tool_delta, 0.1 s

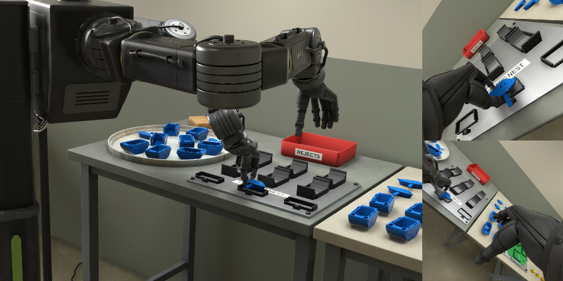R 217 302 1199, 0 100 0, 58 0 81, 81, tips 13 -10 103, 18 89 104, 3 90 105, -11 90 102, -24 88 86. L 120 514 1462, 3 100 4, -58 5 -81, 7, tips 13 -26 105, 13 -54 105, 5 -37 52, -9 -36 47, -18 -35 43. Base. Camera 553, 1 27 96, 100 -4 0

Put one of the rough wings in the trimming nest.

R500500500t500500500 L499500508500500500493t500493498i501507498m500500500r500500500l500500500 B500500500
